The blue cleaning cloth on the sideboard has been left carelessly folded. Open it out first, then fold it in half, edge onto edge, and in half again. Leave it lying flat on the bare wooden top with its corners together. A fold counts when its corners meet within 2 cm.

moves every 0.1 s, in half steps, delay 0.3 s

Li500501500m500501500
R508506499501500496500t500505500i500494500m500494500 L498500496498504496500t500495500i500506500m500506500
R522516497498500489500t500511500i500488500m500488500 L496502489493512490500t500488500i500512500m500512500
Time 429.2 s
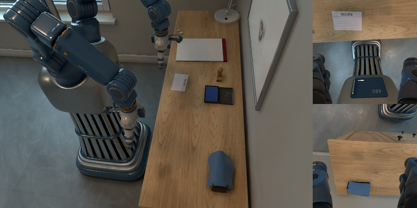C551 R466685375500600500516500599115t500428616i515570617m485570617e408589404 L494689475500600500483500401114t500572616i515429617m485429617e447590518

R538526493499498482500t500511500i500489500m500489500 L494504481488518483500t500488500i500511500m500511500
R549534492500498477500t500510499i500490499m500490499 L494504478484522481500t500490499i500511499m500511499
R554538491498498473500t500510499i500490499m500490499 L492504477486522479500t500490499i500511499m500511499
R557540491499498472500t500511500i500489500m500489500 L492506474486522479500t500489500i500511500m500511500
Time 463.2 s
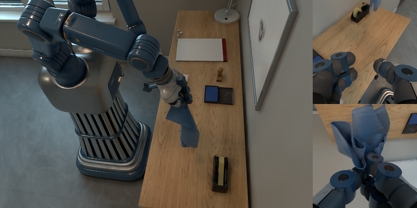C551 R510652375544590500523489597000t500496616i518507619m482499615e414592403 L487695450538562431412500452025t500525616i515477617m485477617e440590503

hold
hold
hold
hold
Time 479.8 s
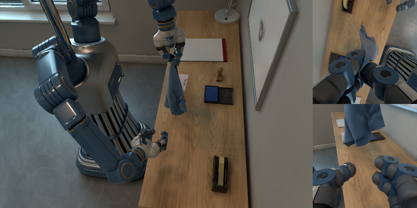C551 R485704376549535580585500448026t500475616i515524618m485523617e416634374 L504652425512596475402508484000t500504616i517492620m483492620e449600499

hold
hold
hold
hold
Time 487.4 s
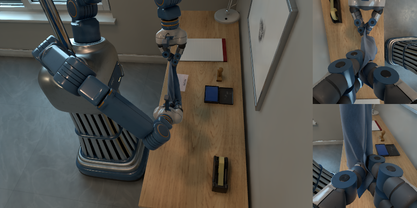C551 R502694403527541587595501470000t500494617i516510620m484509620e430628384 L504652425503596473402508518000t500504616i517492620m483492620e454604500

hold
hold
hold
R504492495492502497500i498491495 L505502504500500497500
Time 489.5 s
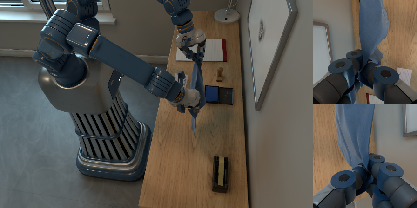C551 R521675388549584524586457473000t500497615i517509620m481508619e427601402 L528664437533589469409539515000t500504616i517492620m483491620e456602508

R558520496480502490500 L558542499498500483500
R555520497482502491500 L557540501498500483500
R543516500483500492500 L547532501496500485500
R530510500488500493500 L532522501498498489500
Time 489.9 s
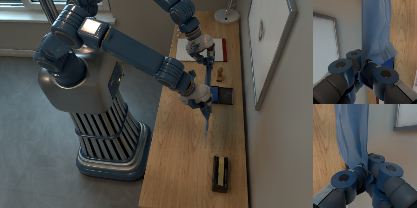C551 R533676387555583505582446482000t500497615i517508620m481507619e435603409 L542673438546583468416552514000t500504616i517492620m483491620e461609506

R516504499 L514510501
R503500500498500499500
hold
hold
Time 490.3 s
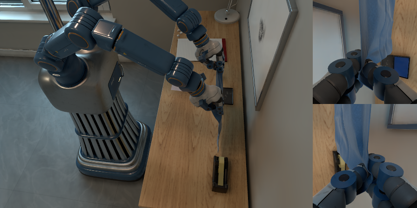C551 R541678387559581497580441486000t500497615i517508620m481507619e440606411 L549679438552579467420558513000t500504616i517492620m483491620e464614504

hold
hold
hold
R497498500
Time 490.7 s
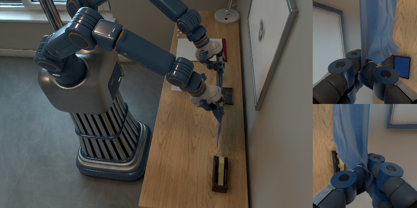C551 R541678387559581497580441487000t500497615i517508620m481507619e440606412 L549679438552579467420559513000t500504616i517492620m483491620e464614503

hold
hold
R498500499 L498498499
hold
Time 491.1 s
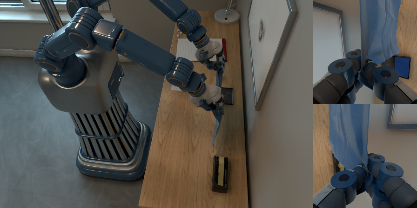C551 R541678387559581497580441487000t500497615i517508620m481507619e440606412 L549679438552579467420559513000t500504616i517492620m483491620e464614503

hold
L499498502
hold
hold
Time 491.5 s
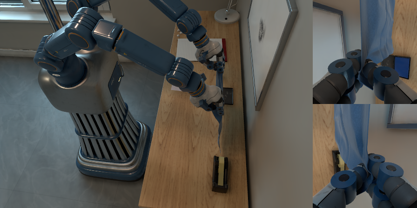C551 R541679387559581497580441487000t500497615i517508620m481507619e440606412 L549679438552579467420559513000t500504616i517492620m483491620e464614503

hold
hold
hold
hold
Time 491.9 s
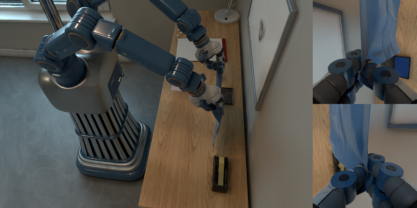C551 R541679387559581497580441487000t500497615i517508620m481507619e440606412 L549678438552579467420559513000t500504616i517492620m483491620e464614503

hold
hold
hold
hold
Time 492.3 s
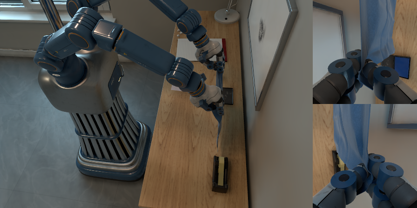C551 R541679387559581497580441487000t500497615i517508620m481507619e440606412 L549678438552579467420559513000t500504616i517492620m483491620e464614503

hold
hold
hold
hold
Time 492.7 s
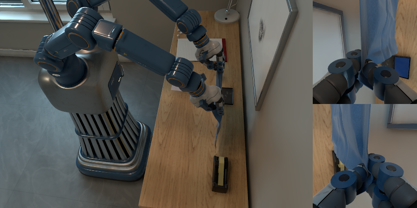C551 R541679387559581497580441487000t500497615i517508620m481507619e440606412 L549678438552579467420559513000t500504616i517492620m483491620e464614503

hold
hold
hold
hold
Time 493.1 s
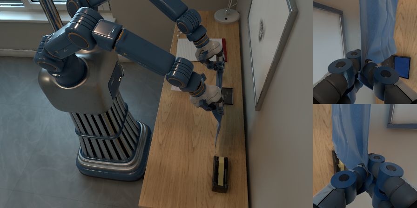C551 R541679387559581497580441487000t500497615i517508620m481507619e440606412 L549678438552579467420559513000t500504616i517492620m483491620e464614503

hold
hold
hold
hold
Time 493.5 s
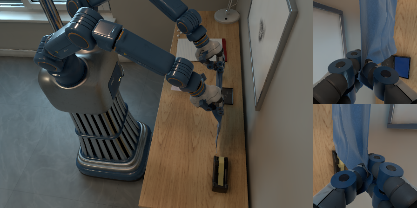C551 R541679387559581497580441487000t500497615i517508620m481507619e440606412 L549678438552579467420559513000t500504616i517492620m483491620e464614503

R500500500 L500500500
R502508501 L502508501498502499500
R505518504 L504520501
R508530506500500497500 L507532500498500499500
R508538506 L506538502497500498500
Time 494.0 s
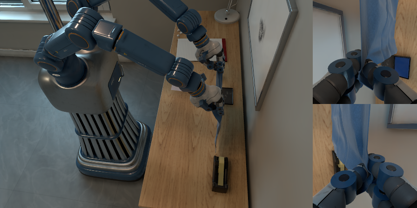C551 R541679387559581497580441487000t500497615i517508620m481507619e441607412 L549679438552578467420559513000t500504616i517492620m483491620e464614504

R488536509500500497500 L488534506497502498500
R464526511 L466526509497504498500
R444516511500500497500 L444516511497504498500
R432516511500500497500 L432516511495504496500
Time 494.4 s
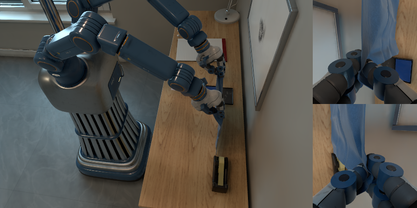C551 R541687388560580497579440487000t500497615i517508620m481507619e442609411 L550687439553577465421560513000t500504616i517492620m483491620e465616503

R432530511498500496500 L430530510494504498500
R433546512499500494500 L432548511492504497500
R435556513500500493500 L434556511492506494500
R433558509500500493500 L434558511492506494500e457498437
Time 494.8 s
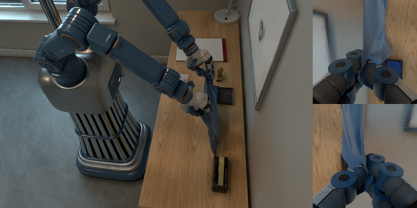C551 R530691390562578496578438487000t500497615i517508620m481507619e436604408 L538691441554575461423562513000t500504616i517492620m483491620e460609503

R433558509498500493500 L434558511492506494500e458510433
R436560509499500492500 L436558509493506492500e464520435
R439562511497500490500 L437562510493504490500
R439562511498500489500 L440562510493504490500
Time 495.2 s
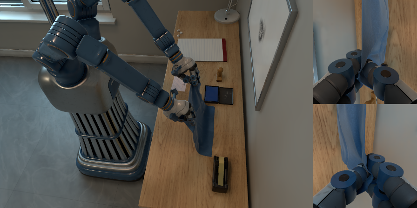C551 R515703393566575496574434487000t500497615i517508620m481507619e428604400 L524703443555570454426566512000t500504616i517492620m483491620e451606493

R439564511498498489500 L439562511493506490500
R437564510498500489500 L439562511493506490500
R440562510498500489500e481566453 L440562510494504488500
R446558509498500486500 L444560508494504488500
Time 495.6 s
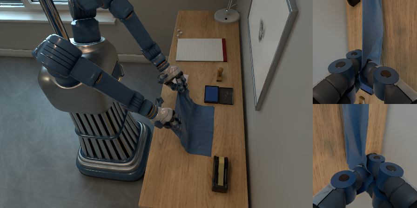C551 R501717395571570495569428488000t500497615i517508620m481507619e424612389 L510717445558564449431572511000t500504616i517492620m483491620e444612480

R451554508498500486500 L451554508494504488500
R457550507498500486500 L457550507495504486500e487570465
R460548507498500486500 L460548507495504486500e485570466
R461546505497500488500 L461546505495504486500e486570472
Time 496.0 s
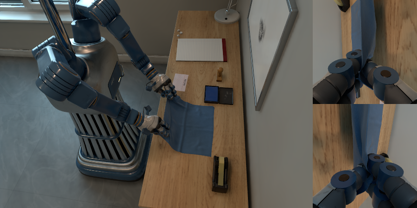C551 R488731397579561494561421490000t500497615i517508620m481507619e419629377 L496732448562555443439579510000t500504616i517492620m483491620e441628468

R468538506498500489500 L469538504496502489500
R475530506499500492500 L476530505497500490500
R483520502498500493500 L483520502498500493500
R489514502499500494500 L486514502499500494500
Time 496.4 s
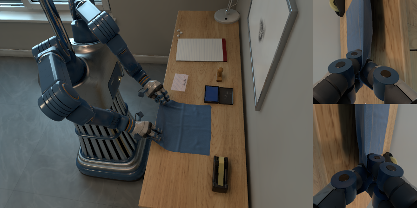C551 R480740399584554493554416491000t500497615i517508620m481507619e416641372 L489741449565548440446584509000t500504616i517492620m483491620e438640463

R492508501
L497502500
hold
hold
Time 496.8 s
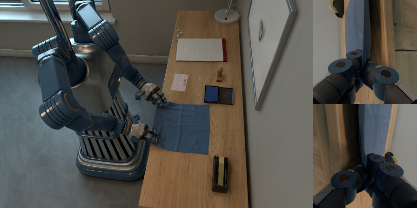C551 R477745399586550492549413491000t500497615i517508620m481507619e414649370 L485745450567544440451587508000t500504616i517492620m483491620e437648460

hold
R500498500 L500498500
Rt500503497i498497498m503497498 Lt500496496i498503497m502504497
R500496500t500490500i498506499m503507499 L500496500t500509500i498497498m502494499
R497496500t500482502i498513499m504514499 L497496500t500518501i498490498m502489498
R494498501t500479501i498515498m504516498 L494498501t500520501i498484499m502489498
R493498502i499513499m502512498 L492498501t500516500i498483500m501486501
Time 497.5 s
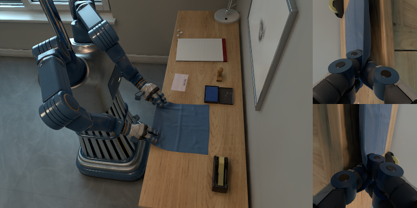C551 R477745399586550492549413491000t500496615i517508619m481507619e413649370 L485745450567543440451587508000t500504616i517492619m483491619e437648460

R490498503t500492499i499507499m500509499 L489498502t500508500i499489500m501492500
R486500502m500505500 L486500502t500505500i500495500
R480502503t500498500i500501500m500503501 L482502504t500502500
R480504503 L480504503t500501500m500499500
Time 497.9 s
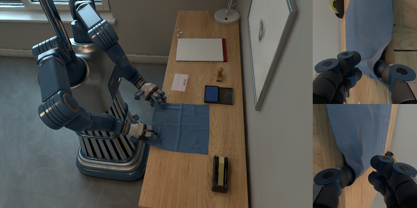C551 R476744400586550492549413491020t500478616i515520617m485519617e413649370 L484744450567543440451587508019t500522616i515480618m485480618e436647460

R483508502 L483508502
R488512503t500500501 L488514503t500499500
R493516502 L493516502
R497518500t500501500 L497516500e495518496
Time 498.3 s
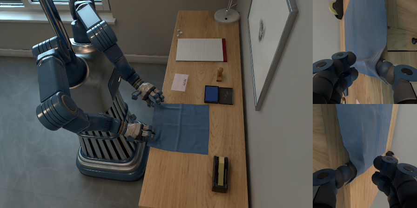C551 R472745400586550492549413491024t500476616i515522617m485523617e411650369 L481745450567544440451587508024t500525616i515478618m485478617e435648459

R497514500 L498514499
R498510499 L497510500
L499504502
hold
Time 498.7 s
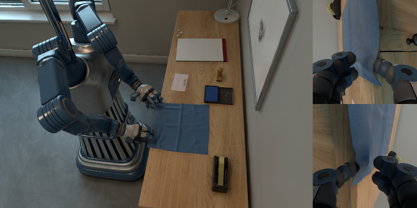C551 R471748401586550492549413491024t500476616i515522617m485523617e411654369 L479748450567543440451587508023t500524616i515478618m485478617e434652459

hold
L500500500
hold
hold
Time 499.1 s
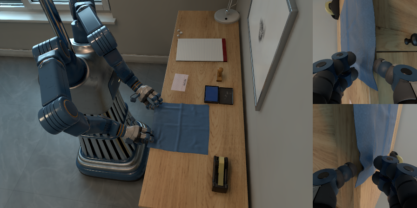C551 R470749400586550492549413491024t500476616i515522617m485523617e411655369 L479749450567543440451587508023t500524616i515478618m485478618e434653459

hold
L500500500
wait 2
R503504500498500506500 L500502503502498507500
R505506496499502512500 L500504503503498512500
R508510496500506517500 L502506501506496515500
R509512494500508517500 L503508500508494516500
R505512496499504512500 L501508498506496512500
R498510499500502507500 L500506500502498507500
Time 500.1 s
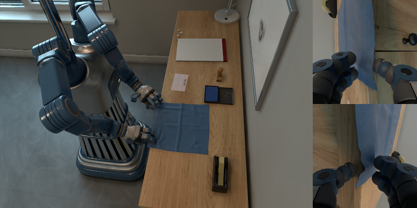C551 R471750400583555491554416491024t500476616i515522617m485523617e414652370 L479750451565549442446583509023t500524616i515478618m485478618e436650460

R494506501 L496504502
R493500502 L494500501
R489498502 L492500501
R486498502 L489500502
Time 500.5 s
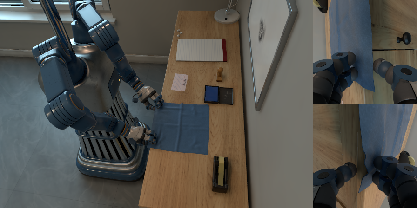C551 R472753399578562488561421490024t500476616i515522617m485523617e417651371 L480752451563555445439579510023t500524616i515478618m485478618e437647461

R490500503 L492500501
R494500501 L494500501
hold
hold
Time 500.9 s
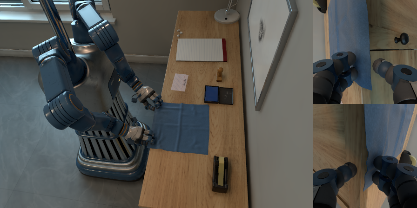C551 R470753400578562488561421490024t500476616i515522617m485523617e416651371 L478752451563555445439579510023t500524616i515478618m485478618e436648460

L500498500
hold
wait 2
R504496498 L503496500
R511492496 L506494499
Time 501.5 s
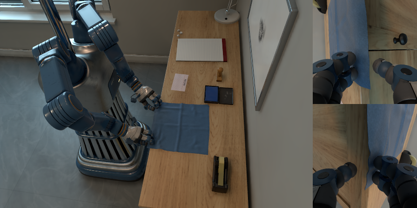C551 R469753400578562488561421490024t500476616i515522617m485523617e416651371 L477752451563555445439579510023t500524616i515478618m485478618e436647460

R515494496 L508494499
R514500498 L511496498
R508506499 L511498498
R503508500 L511498498
R497506500 L508498499
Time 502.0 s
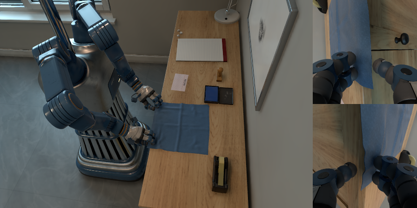C551 R471752399578562488561421490024t500476616i515522617m485523617e416650371 L479751451563556445439579510023t500524616i515478618m485478618e437646461

R492502501 L506500499
R486502502 L503500500
R486502502
R487500500 L501498498
